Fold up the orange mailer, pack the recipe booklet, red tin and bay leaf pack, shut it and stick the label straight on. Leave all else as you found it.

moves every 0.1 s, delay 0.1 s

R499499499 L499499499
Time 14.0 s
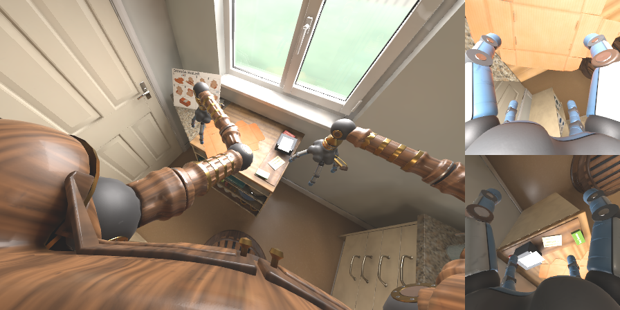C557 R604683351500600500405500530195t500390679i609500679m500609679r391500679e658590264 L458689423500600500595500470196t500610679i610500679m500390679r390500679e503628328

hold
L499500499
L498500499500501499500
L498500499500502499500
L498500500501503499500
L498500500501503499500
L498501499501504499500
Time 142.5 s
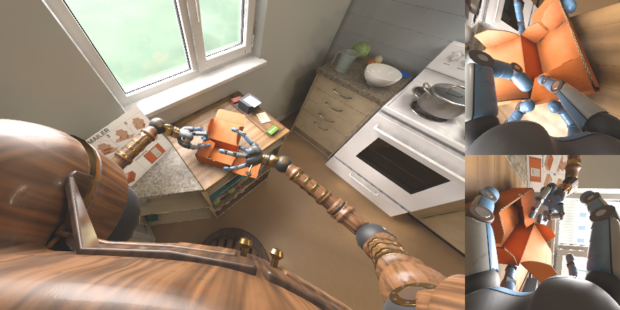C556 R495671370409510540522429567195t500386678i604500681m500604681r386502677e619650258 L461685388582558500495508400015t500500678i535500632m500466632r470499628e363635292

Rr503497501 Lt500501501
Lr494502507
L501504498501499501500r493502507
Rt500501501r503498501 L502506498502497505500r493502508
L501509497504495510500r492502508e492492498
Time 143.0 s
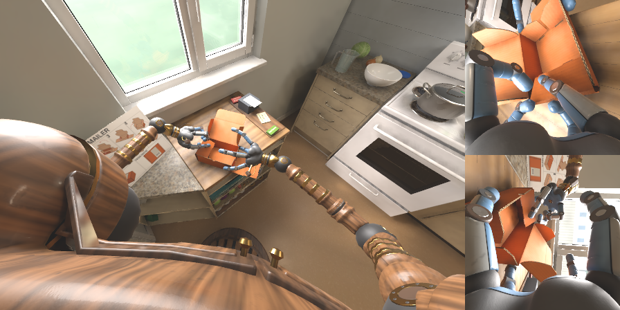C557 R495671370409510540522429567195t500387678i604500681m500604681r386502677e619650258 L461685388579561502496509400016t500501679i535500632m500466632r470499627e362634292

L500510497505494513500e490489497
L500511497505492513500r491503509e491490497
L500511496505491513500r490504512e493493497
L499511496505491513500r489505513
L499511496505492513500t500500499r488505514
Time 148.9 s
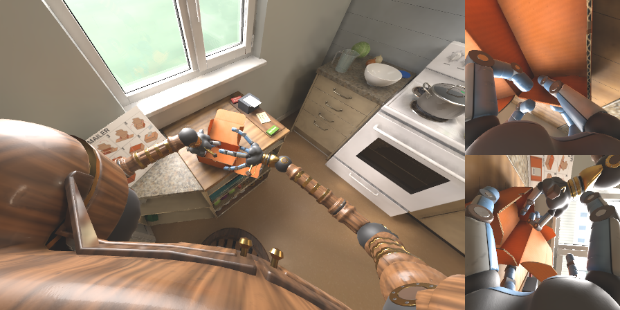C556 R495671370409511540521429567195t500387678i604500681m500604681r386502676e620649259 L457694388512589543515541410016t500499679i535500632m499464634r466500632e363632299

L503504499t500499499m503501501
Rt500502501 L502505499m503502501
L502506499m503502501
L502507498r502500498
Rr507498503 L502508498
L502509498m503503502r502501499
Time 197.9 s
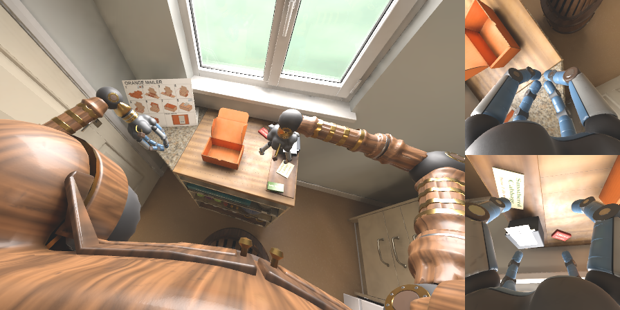C557 R557667365510596526460480590152t500411679i583500679m500583679r417500679e640595293 L409658367540591487478496403015t500518679i517500679m500483679r483500679e336589282

R500505446488493503500t500508500i488500500m500488500r511500500e513504482
R500504447488493503500t500509500i488500500m500488500r511500500e512505482
R500505447488494503500t500509500i488500500m500488500r512500500e512505482
R500509448489494503500t500509500i488500500m500488500r512500500e510505483
R500514452490494503500t500509500i488500500m500488500r512500500
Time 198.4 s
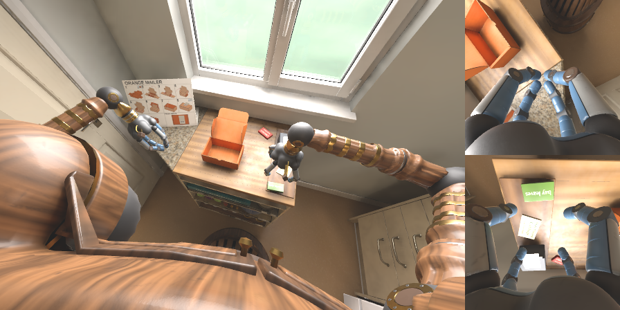C557 R556670336503600508450494586121t500425679i565500679m500565679r434500679e647597282 L409658367540591487478496403015t500518679i517500679m500483679r483500679e336589282

R500521463492495502500t500510500i488500500m500488500r512500500
R500526479495497501500t500512500i495500500m500490500r512500500
R500521491497499501500t500512500i494500500m500494500r506500500
R500510497t500512500i496500500m500496500r505500500
Rt500501499i497500499m500497499r503500499
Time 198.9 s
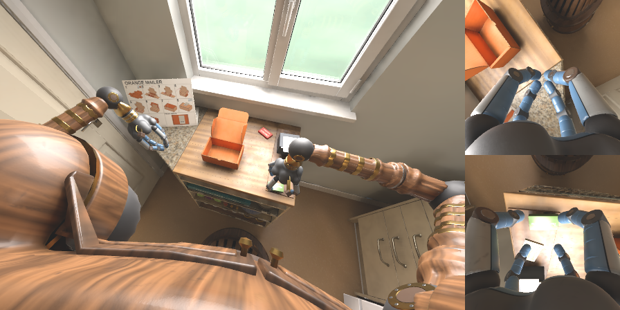C557 R556680325500600500446500584091t500442679i553500679m500552679r447500679e648603277 L409658367540591487478496403015t500518679i517500679m500483679r483500679e336589282

Rt500506498i487500497m500488497r512500497
Rt500503500i499500500m500499500r501500500
R500506499m500502501
R499518500500501500500t500503501
R499526500
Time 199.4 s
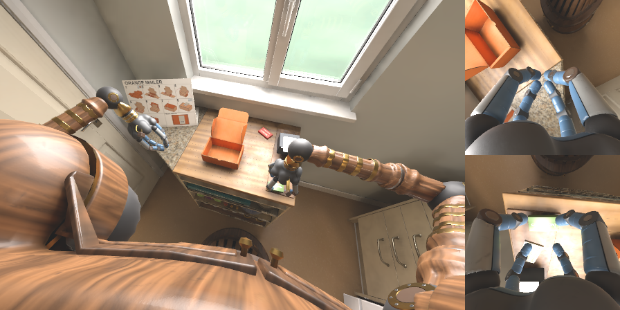C557 R556684326500600500446500584083t500447679i550500679m500550679r450500679e647605277 L409658367540591487478496403015t500518679i517500679m500483679r483500679e336589282

R499527499500501500500e495511500
R500523498r499500500
R500519499
R501512499
R501505499
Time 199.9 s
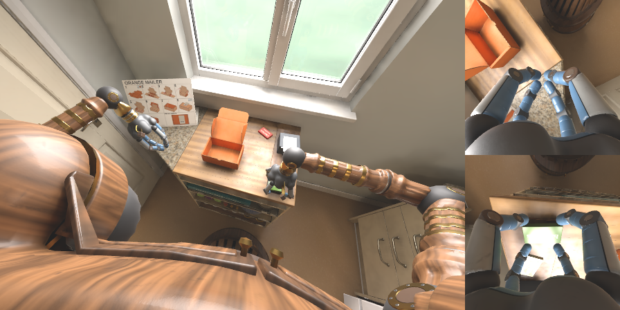C557 R555695326500600499447501585082t500449679i551500679m500551679r449500679e645610276 L409658367540591487478496403015t500518679i517500679m500483679r483500679e336589282

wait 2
Ri499500500m500499500r501500500
Rt500506500i494500500m500493500r507500500
Rt500512500i488500500m500488500r512500500
Rt500512500i488500500m500488500r512500500
Rt500511500i488500500m500489500r512500500
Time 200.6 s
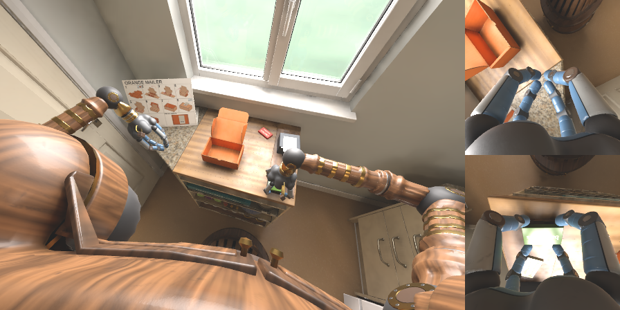C557 R555696326500600500447500585068t500456679i544500679m500544679r456500679e646610276 L409658367540591487478496403015t500518679i517500679m500483679r483500679e336589282

Rt500501499i498501498m501496498r504499498
Rt500503497i494501496m502492495r508498495
Rt500505496i491502495m502489494r511498494
Rm502490496
Ri492504497m503493498r508497498
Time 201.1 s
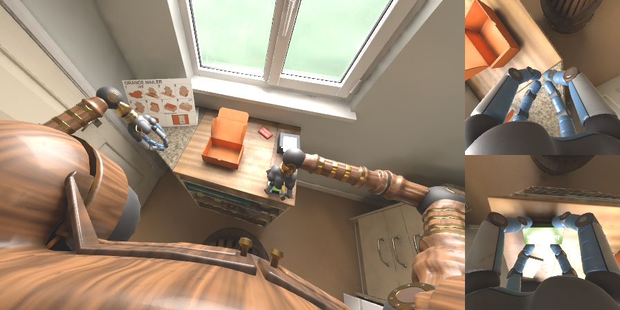C557 R555696326500600499447500585062t500458678i541498678m498540678r460502678e646610276 L409658367540591487478496403015t500518679i517500679m500483679r483500679e336589282

Rr507496498
R501494498r507495498
R501485499i492504497r508495497
R500473499
R500463499
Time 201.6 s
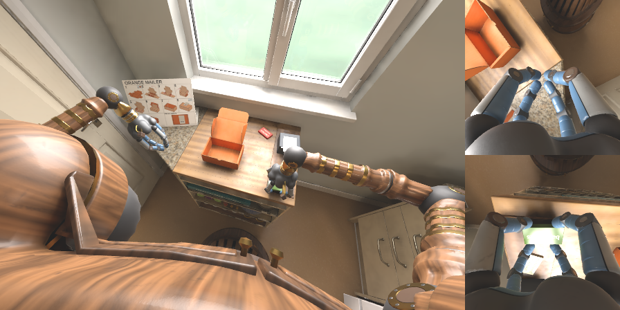C557 R555689326500600500447500585062t500458678i541499678m498540678r459502678e646607276 L409658367540591487478496403015t500518679i517500679m500483679r483500679e336589282

R499456500m504492497r508494497e503479510
R498451503500501500500e502476514
R489461514e492482524
R476480528500502500500i492505497m505493497r508494497
R468493538
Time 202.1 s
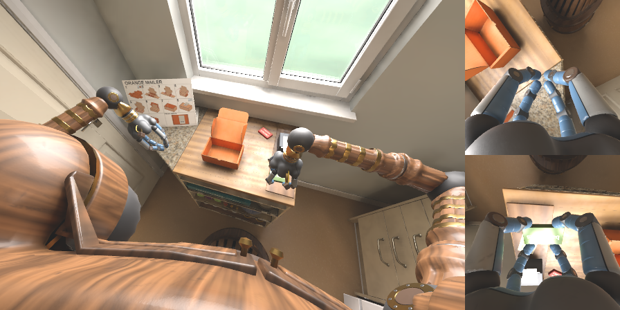C556 R550670333500600500449500586062t500458678i541499678m498540678r459501678e643599287 L409658367540591487478496403015t500518679i517500679m500483679r483500679e336589282

R465499541500502500500
R465499540500502500500t500506498m506493498r507493497e463499539
R465499538501502500500e462497537
R464499536502502500500e461498534
R460500533501502501500e459500531
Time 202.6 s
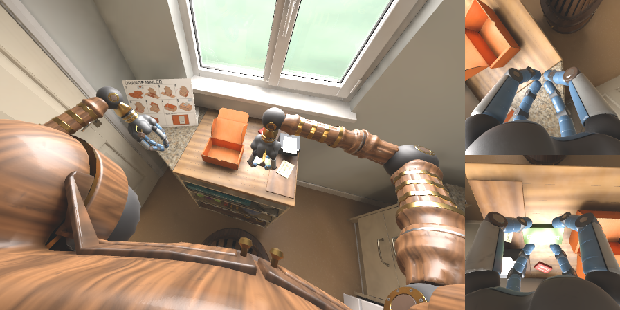C557 R531669354501600499452501588062t500458678i541499678m498540678r459501678e623598308 L410658367540591487478496403015t500518679i517500679m500483679r483500679e336589281

R456500529501502501500e456499530
R453499524e454499528
R452500521502501500500e453499525
R452501520e452498522
R452503519i492506497m507493497e451499519
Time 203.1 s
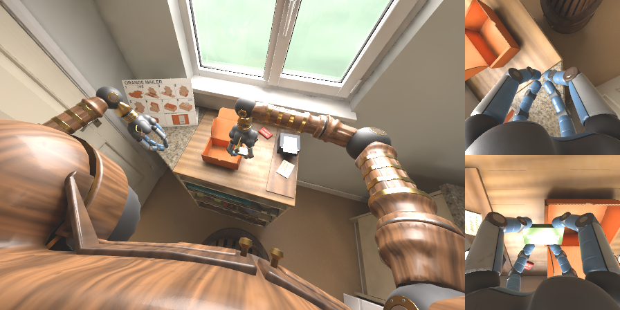C557 R505670368501600499454502589062t500458678i541499678m498540678r459501678e598597322 L410658367540591487478496403015t500518679i517500679m500483679r483500679e336589281

R453506520e450499517
R458507519e454499513
R466506516e461499509
R479504510
R493501503
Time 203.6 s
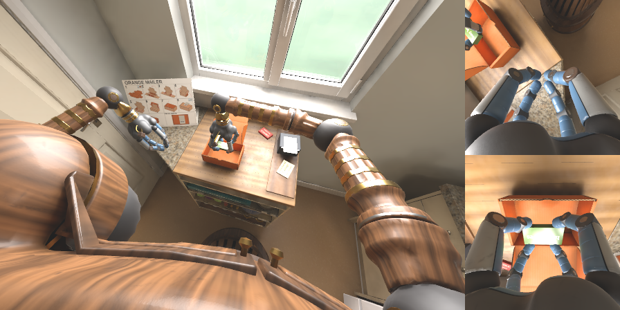C557 R485673378501600499454501589062t500458678i541499678m499540677r459501678e577597329 L410658367540591487478496403015t500518679i517500679m500483679r483500679e337589281

hold
hold
R501500499
hold
R500502499
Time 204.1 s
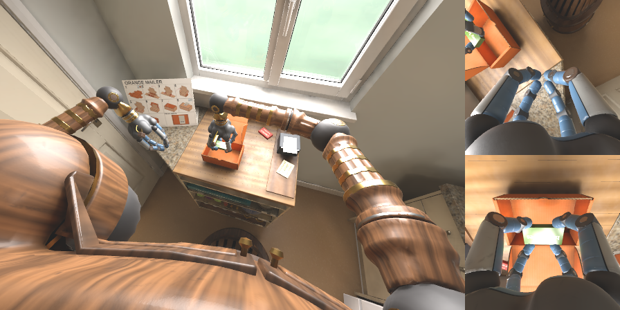C557 R485673378500600500454500589062t500458678i541499678m499540677r459501678e577597329 L410658367540591487478496403015t500518679i517500679m500483679r483500679e336589281

R501512499
R502524499
R502534499
R502537499e493516495
R501534498e493513496
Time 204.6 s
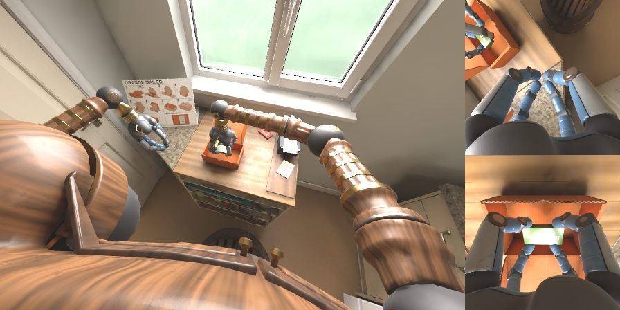C557 R485687378500600499454501589062t500458678i541499678m499540677r459501678e575604327 L410658367540591487478496403015t500518679i517500679m500483679r483500679e336589281

R501526499e494511496
R501521498e494510496
R501515499t500507497i492507497m508493498
R501507499
hold
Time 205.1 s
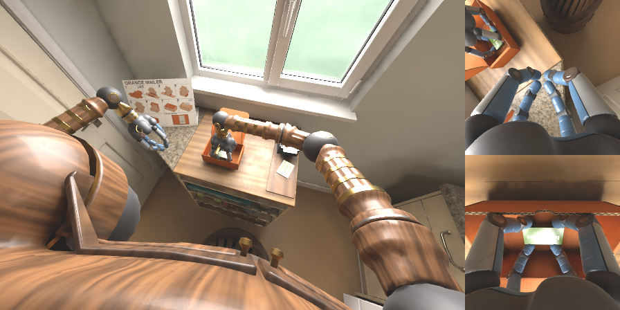C557 R485698379501600500454500589062t500458678i541499678m499540678r459501678e573608325 L410658367540591487478496403015t500518679i517500679m500483679r483500679e337589281

hold
Rt500506498i492504497m504493498r507496498
Rt500503499i496503499m503496499r503497499
Rt500499500i501500500m501500500r500499500
Rm500501500r499500500
Rt500498500i502501500m501502500r498499500
Rt500498500i502501500m501503500r498499500
Rt500496500i504501500m501504500r496499500
Rt500489500i511501500m501513500r488499500
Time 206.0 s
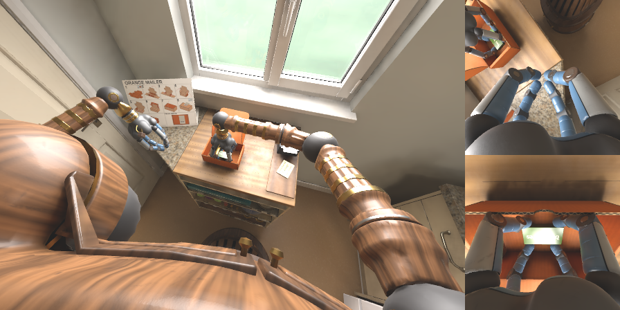C557 R485698378501600500454500589067t500456678i544499678m498543678r457501678e573608325 L410658367540591487478496403015t500518679i517500679m500483679r483500679e337589281

Rt500483500i514501500m502519500r481499500
Rt500482500i512501501m502520500r480500500
Rt500485500i509500501m501516500r482501500
Rt500490500i506500501m501510500r486503500
Rt500498501i503500501m500502501r496502501
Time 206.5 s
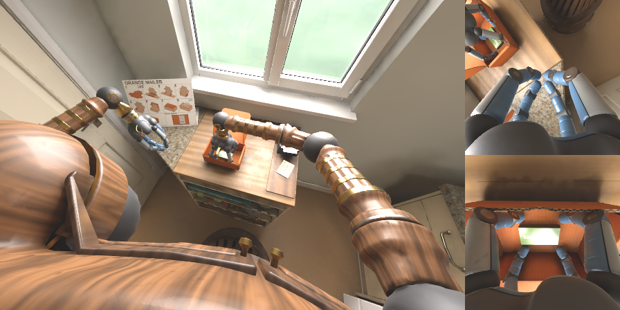C557 R485698378500600500454500589108t500437678i558500679m501564678r438498678e573608325 L410658367540591487478496403015t500518679i517500679m500483679r483500679e337589281

Rt500503501i501500500m499497501r502502501
Rr504502501
Rt500505500i499500500m499495500r504502500
Rt500501500m499499500r501502500
Rt500506499i492499499m499491499r508501499
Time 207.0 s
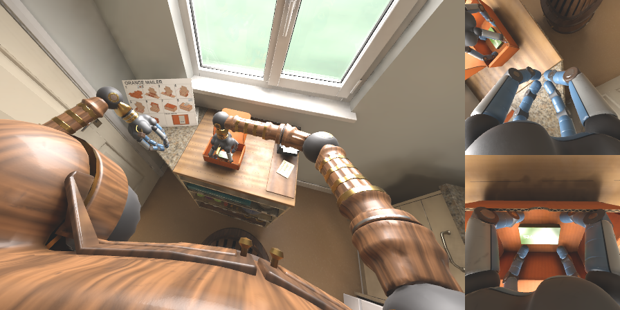C557 R485698379500600500454500589102t500440679i558501679m501562679r441499679e573608325 L410658367540591487478496403015t500518679i517500679m500483679r483500679e337589281

Rt500511498i485499497m499485497r515501497
R500499499t500512497i485499496m499483496r516501496
R500498499t500506499i494499498m500490498r508501498
R500490498t500499501i503500501m500500501r498501501
R501479498t500495501i508500502m500505502r493501502
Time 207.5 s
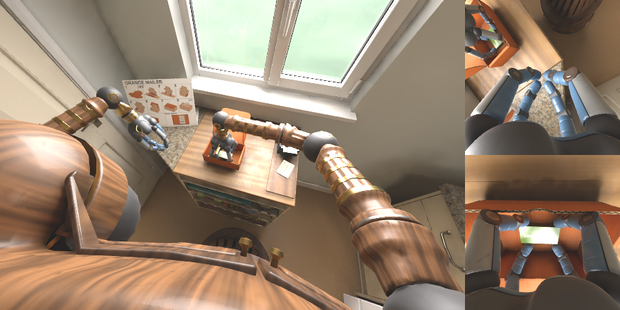C557 R485696378500600500454500589077t500450677i545500676m500546676r455499676e574608325 L410658367540591487478496403015t500518679i517500679m500483679r483500679e337589281

R502465499t500495501i508500502m500507502r492501502
R501454499t500493501i510500502m500510502r490500502e505478508
R510452495500503500500i508500501r492500501e514477506
R523457488499508500500r494500501e526485500
R535470481499511500500e536493494
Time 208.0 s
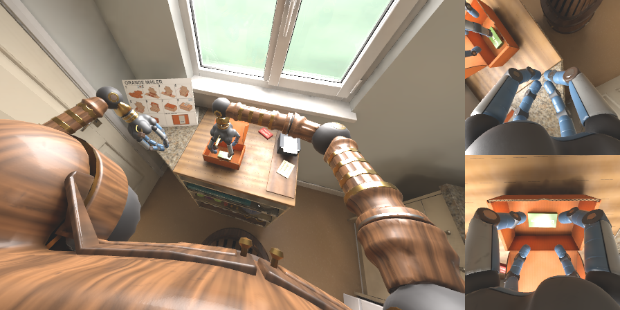C557 R490674376500600501459499591096t500442679i558500679m500557679r443500679e583599327 L410658367540591487478496403015t500518679i517500679m500483679r483500679e337589281

R545483478499513500500e543501488
R550493477499514500500e546506482
R552498477499513500500e546509478
R553499480499512500500e544506477
R553500484499511499500
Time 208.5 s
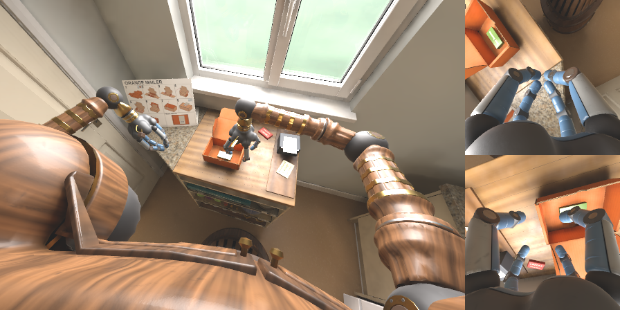C557 R515669365499600501482499598097t500442679i558500679m500558679r442500679e609601316 L410658367540591487478496403015t500518679i517500679m500483679r483500679e336589281

R549501500499510499500
R543502520499509500500
R534501537499508500500e504493500
R526501546499506499500e492489510
R522501549500505499500e486489514
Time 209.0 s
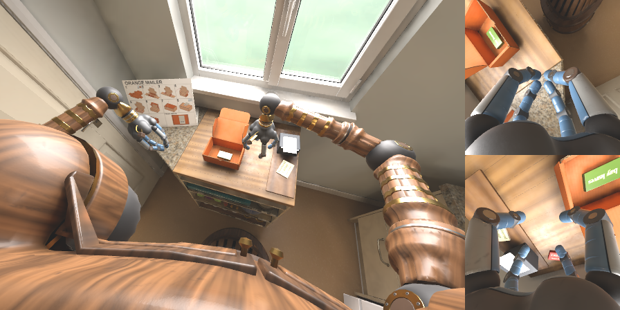C557 R536670378500600500497500600097t500442679i558500679m500558679r442500679e617600312 L409658367540591487478496403015t500518679i517500679m500483679r483500679e336589282

R521501550501505500500e484491514
R522499550501505500500e481491515
R521500549501505500500e478490516
R520503548502505500500e474492517
R520508547502505499500e470494516
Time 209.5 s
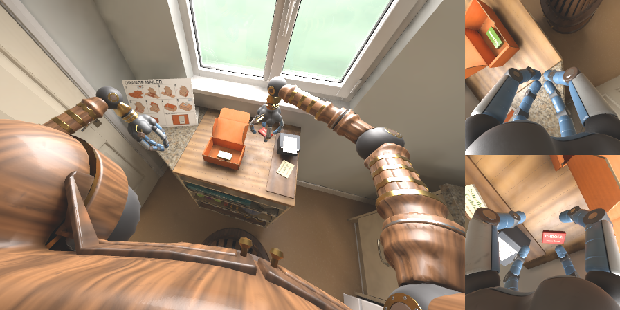C557 R547671405499600499506502600097t500442679i558500679m500558679r442500679e607595319 L410658367540591487478496403015t500518679i517500679m500483679r483500679e336589281

R516517535502504499500e472500513
R509525519e479507507
R504522506
hold
R501501498
